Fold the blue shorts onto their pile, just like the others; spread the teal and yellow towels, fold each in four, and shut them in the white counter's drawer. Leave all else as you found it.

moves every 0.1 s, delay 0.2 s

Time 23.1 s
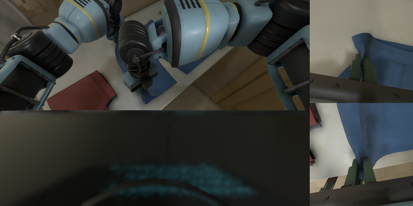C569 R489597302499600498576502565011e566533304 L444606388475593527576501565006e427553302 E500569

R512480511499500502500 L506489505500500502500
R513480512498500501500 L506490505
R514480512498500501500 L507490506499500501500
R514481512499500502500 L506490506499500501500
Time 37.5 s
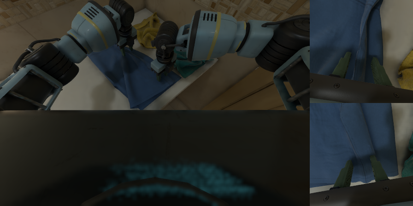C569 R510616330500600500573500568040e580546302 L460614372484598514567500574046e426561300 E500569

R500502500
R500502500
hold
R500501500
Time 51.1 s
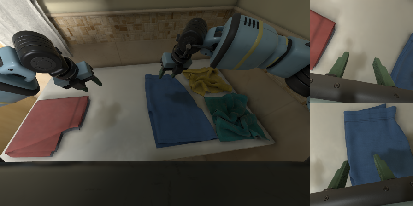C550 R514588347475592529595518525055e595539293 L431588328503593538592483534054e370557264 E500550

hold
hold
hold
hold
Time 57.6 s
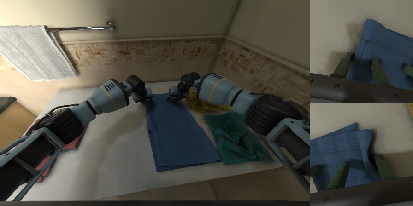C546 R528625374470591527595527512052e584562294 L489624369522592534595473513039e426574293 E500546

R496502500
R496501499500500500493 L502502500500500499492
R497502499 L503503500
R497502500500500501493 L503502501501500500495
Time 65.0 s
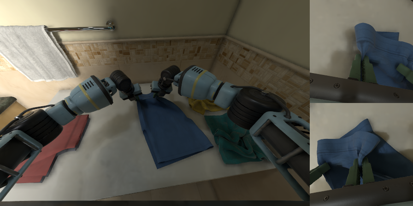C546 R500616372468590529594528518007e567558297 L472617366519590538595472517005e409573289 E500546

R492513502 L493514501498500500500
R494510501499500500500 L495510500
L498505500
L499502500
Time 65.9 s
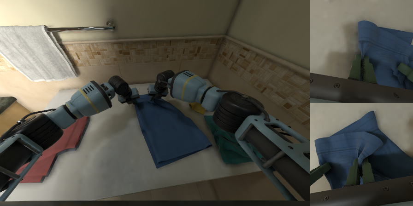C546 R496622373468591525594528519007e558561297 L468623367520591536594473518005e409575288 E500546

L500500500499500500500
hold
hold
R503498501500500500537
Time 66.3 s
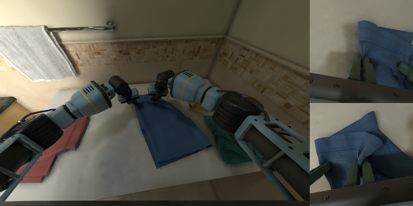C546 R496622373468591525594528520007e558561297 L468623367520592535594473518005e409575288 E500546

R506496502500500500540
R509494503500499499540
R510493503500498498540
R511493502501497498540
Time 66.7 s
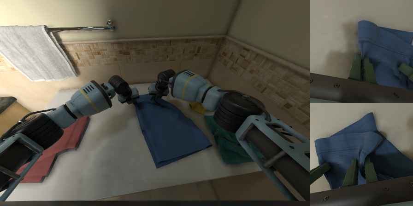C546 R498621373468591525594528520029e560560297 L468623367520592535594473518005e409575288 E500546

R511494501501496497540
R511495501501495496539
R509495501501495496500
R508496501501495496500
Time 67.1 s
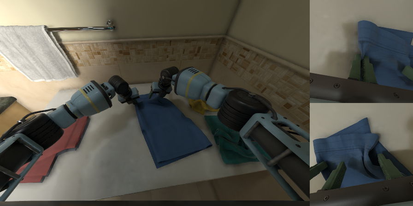C546 R503618374470592525594523525087e562558297 L468623367520592535594473518005e409575288 E500546

R508496500501495497500
R508497500501496497500
R507498500501496496500
R505498500501496497500
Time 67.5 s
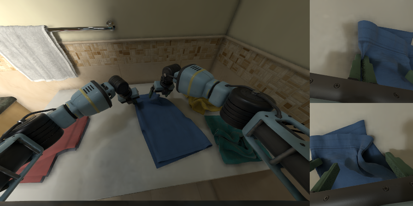C546 R507616374473593524593518533104e564557298 L468623367520592535594473518005e409575288 E500546

R503499501500497498500
R501500501500499499500
hold
hold
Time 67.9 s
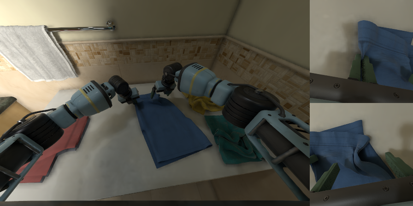C546 R508615375476594523592514537104e564556298 L468623367520592535594473518005e409575288 E500546

hold
R501503501501500499488
R502506503501500497500
R502511504501500496500
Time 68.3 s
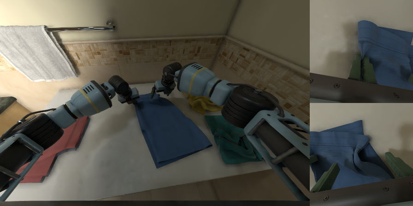C546 R509616375477594524592513537096e564556298 L468623367520592535594473518005e409575288 E500546

R502514504502500496500
R501516502502500497500
R501515501
R500512500
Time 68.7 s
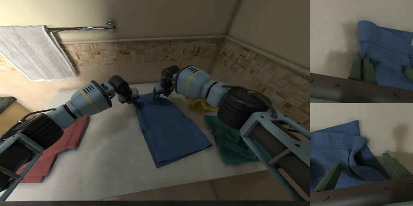C546 R509621376482595526592507538092e560558297 L468623367520592535594473518005e409575288 E500546

R500508500
R500504500
R500502500
hold
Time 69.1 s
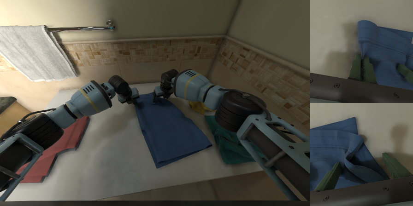C546 R509625376482595526592507538092e559560297 L468623367520592535594473518005e409575288 E500546

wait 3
R500501500
R499503501
R499503501
R499503501
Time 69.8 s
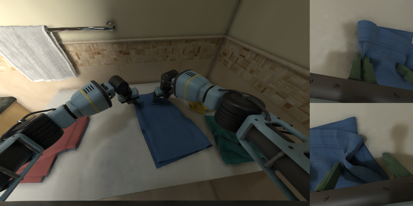C546 R509626376482595526592507538092e559560297 L468623367520592535594473518005e409575288 E500546

R500503501
R499503501
R499504501
hold
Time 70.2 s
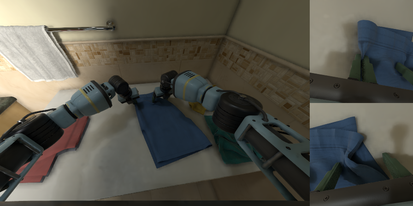C546 R509626377482595526593507537092e557561297 L468623367520592535594473518005e409575288 E500546

hold
R500503500
hold
hold
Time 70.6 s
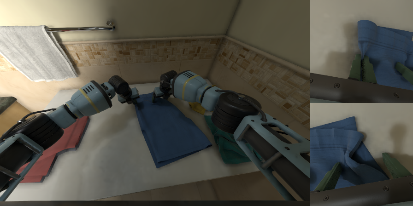C546 R509626377483595527593506537092e557561297 L468623367520592535594473518005e409575288 E500546

hold
R499503500499499501493
R498502500
R496502499499499501486
R494502498499499502500
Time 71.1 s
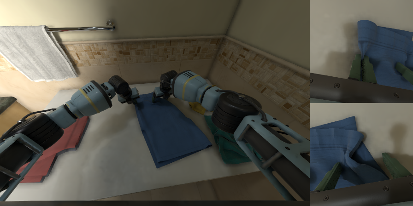C546 R509626377483595526593506537086e557561297 L468623367520592535594473518005e409575288 E500546

R494502498499499502492
R494502498
R494502497500499502490
R494502497500499502490
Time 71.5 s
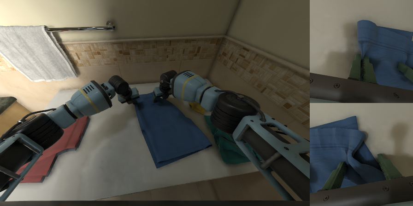C546 R508626376482595525592507538072e556561297 L468623367520592535594473518005e409575288 E500546

R495502498499500502493
R493503498
R493502498499500502490
R493502497499499503490
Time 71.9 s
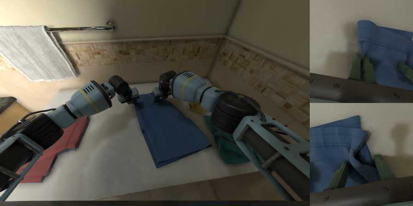C546 R507626376481595525592508538057e556561297 L468623367520592535594473518005e409575288 E500546

R494502498499499502494
R494503498499500502500
R494502498499500503490
R493502497499499503490
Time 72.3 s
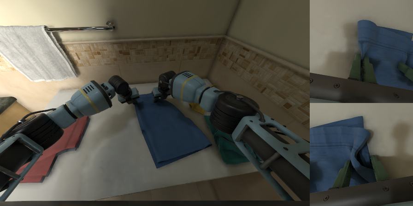C546 R505626375480595525592510538043e555561297 L468623367520592535594473518005e409575288 E500546

R494502498499499503493
R494502498499500503500
R495502498499500503491
R494502498499500503500
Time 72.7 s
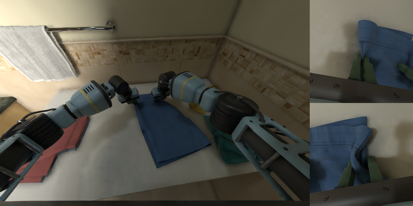C546 R504626375476594524592513538028e556562297 L468623367520592535594473518005e409575288 E500546

R496502499499500503493
R496502499498500503500
R497502499498500503495
R496503498499500503500
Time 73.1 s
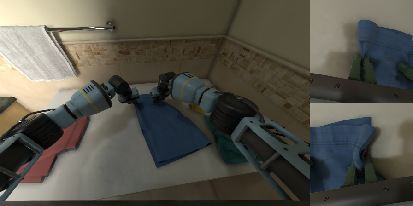C546 R502626374472594522591518538013e555562296 L468623367520592535594473518005e409575288 E500546

R497503499499500503495
R497503498498500503495
R497503499498500503500
hold
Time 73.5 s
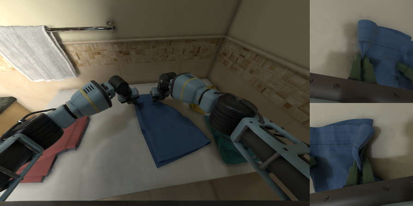C546 R500626373468593520590523537007e556563296 L468623367520592535594473518005e409575288 E500546

hold
R500503499
hold
hold
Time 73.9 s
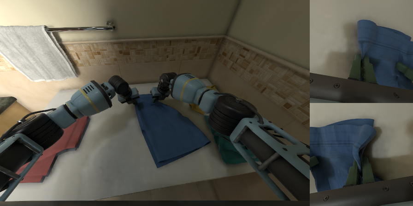C546 R500626373466592519589525537007e556563296 L468623367520592535594473518005e409575288 E500546

hold
R500504500
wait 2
R500498500501500500500 L500496501501499500500
R500491500501501501500 L500491501502499500500
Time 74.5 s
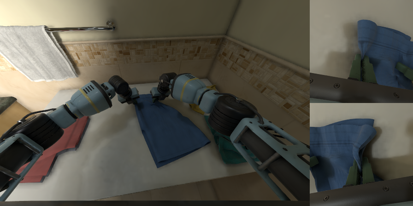C546 R500626373466592519589525537007e555563296 L468623367520592535594473518005e409575288 E500546

R500482500502502501500 L500485500503498500500
R500476499503502502500 L501481499504498501500e494491501
R501474498504503502500 L501479498504498501500
R501474497504503502500 L502479498503498501500
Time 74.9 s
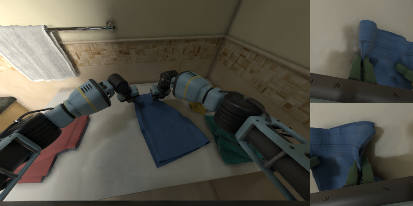C546 R499620373465591523590526536007e562561297 L468617366518590540594472519005e407573288 E500546

R501474496503502502500 L502479497503498500500
R502475496503502502500 L502478496504498500500
R503476494503502502500 L502478494504498501500
R503476493503502502500 L504478492503498501500
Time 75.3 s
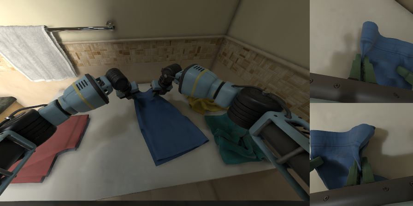C546 R500609371463588529590526534007e571556297 L469608365516588545594472521005e405570288 E500546

R505476492503502502500 L505477491503498501500
R505477490503502502500 L505477491504499501500
R506477489503502502500 L505477490504499501500e496490501
R506478489503502501500 L504478489503498501500e496490501
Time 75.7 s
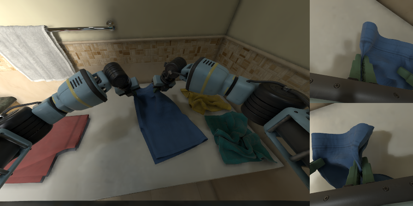C546 R502598367462586535591527533007e580551296 L471598361514585550594472522005e404567289 E500546

R505482491503501501500 L504482490502499501500e498492501
R503487493502501501500 L503487492502499500500
R502494496 L502493496
L501498499500500500500
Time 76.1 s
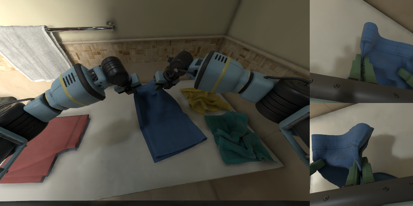C546 R504591363461583539591527532007e586548295 L473590357512583554593472522005e402564289 E500546

hold
hold
R500499500 L500500500
hold
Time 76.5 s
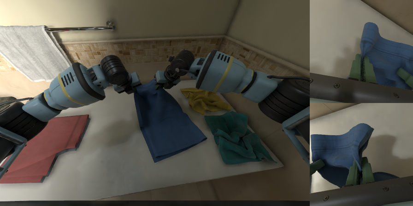C546 R504590363461583539591527532007e587548295 L473590357512583554593472522005e403564289 E500546

hold
hold
hold
R500500500
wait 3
R502493497 L501493497
R503485493501501501500 L503486493501500501500
R505476489502502501500 L505477488502500501500
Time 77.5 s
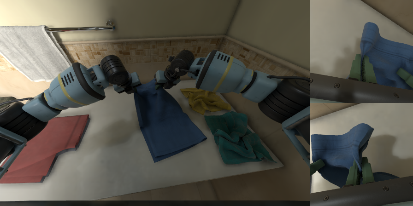C546 R504589362461584539591527532007e587547295 L473589356512583554593472522005e403563289 E500546

R507472486502503501500 L506472485503500500500
R506468485503503501500 L506469485503501500500
R506468485503503501500 L505469486502501501500
R506468486502503501500 L506469486502500501500e504481505
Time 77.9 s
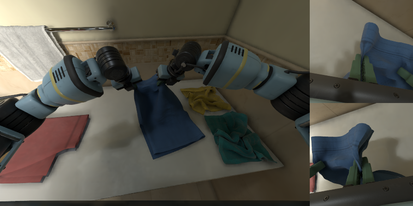C546 R507578357462581544592528529007e593542293 L475577351512581557594472520005e403559290 E500546

R506469485502503501500 L506469487502500501500
R506468485502503501500 L505469488502501501500
R506467485502503500500 L506468488502502500500
R506469485501504500500 L506469489502503500500
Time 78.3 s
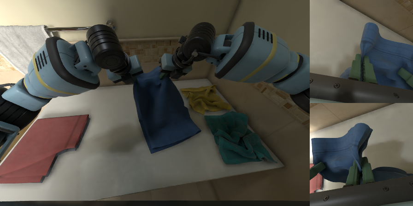C546 R509563350462579549592528526007e598535290 L478563345511579560594473519005e404551292 E500546

R506469484500505500500e505479493 L505469489502504500500
R506469485500505500500 L505469489502504500500e502481501
R506469485500505500500 L505468490501504500500e504479501
R506468484500505500500 L505467491501504500500e502472499
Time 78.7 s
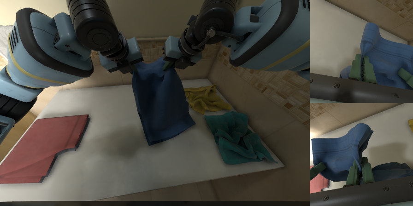C546 R512549344466578552594528520007e600526287 L480549340514577562595472513005e406544293 E500546

R506471485500505500500 L505471491502504501500e498472497
R504474488501504500500 L504475493502503500500
R503482491500503500500 L502482495501502500500
R501491496 L501490498
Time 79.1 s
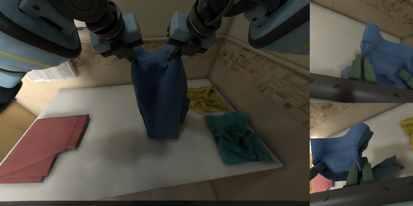C546 R514537338469578555595528514007e600519285 L482537336517576563596473507005e407534293 E500546

L501497500500501500500
R500500500
hold
hold
